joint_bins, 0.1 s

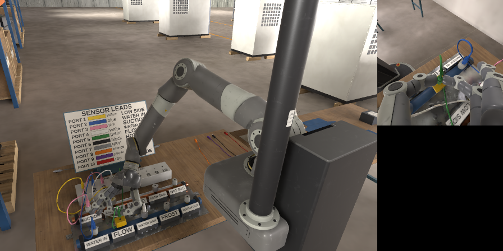R joints -5 74 24 88 8 57 -65, 431 356 105, -53 50 -68, 68 73 1, 7, tips 0 -17 157, 30 95 177, 0 13 160, -30 95 176. Torso joints 982. Base. Camera -364 541 898, 76 -47 -45, -51 -86 3

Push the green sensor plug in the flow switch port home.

128 129 128 128 128 128 128 0 128 128 128 128 128 128 128 128 128 128 128 128 128 128 128 128
